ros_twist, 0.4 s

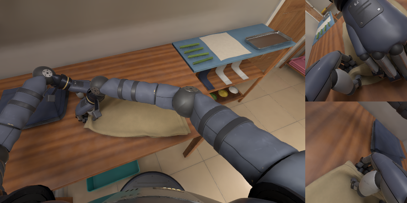R 415 278 14, 0 -2 -100, -17 98 -2, 18, tips 16 38 119, 21 68 124, 4 74 124, -12 78 122, -27 79 109. L 524 300 15, 2 -6 -100, -25 97 -6, 15, tips 18 -41 118, 21 -70 124, 4 -73 123, -12 -77 122, -27 -78 109. Base. Camera 122 -2 577, 57 -1 -82, -1 -100 0

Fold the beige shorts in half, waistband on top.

right_twist: {linear: {x: 0.001, y: -0.012, z: 0.000}, angular: {x: 0.00, y: 0.00, z: 0.00}}
right_gripper: {position: 0.036}
right_thumb: {thumb_x: -0.005, thumb_y: -0.064, thumb_z: 0.017}
right_index: {index_x: 0.000, index_y: 0.028, index_z: 0.004}
right_middle: {middle_x: 0.000, middle_y: 0.009, middle_z: 0.002}
right_ring: {ring_x: 0.000, ring_y: 0.003, ring_z: 0.000}
right_little: {little_x: 0.000, little_y: 0.003, little_z: 0.000}
left_twist: {linear: {x: 0.001, y: -0.008, z: -0.003}, angular: {x: 0.00, y: 0.00, z: 0.00}}
left_gripper: {position: 0.036}
left_thumb: {thumb_x: -0.004, thumb_y: 0.066, thumb_z: 0.018}
left_index: {index_x: 0.000, index_y: -0.030, index_z: 0.009}
left_middle: {middle_x: 0.000, middle_y: -0.013, middle_z: 0.006}
left_ring: {ring_x: 0.000, ring_y: -0.008, ring_z: 0.000}
left_little: {little_x: 0.000, little_y: -0.008, little_z: 0.000}
cmd_vel: {linear: {x: 0.000, y: 0.000}, angular: {z: 0.000}}
